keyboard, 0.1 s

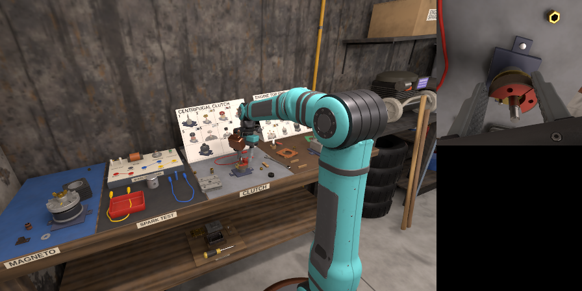R 94 517 957, -11 98 -14, 78 0 -63, 51. Base. Camera 583, -3 42 91, 100 6 0

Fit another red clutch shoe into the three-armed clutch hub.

> f2 x3
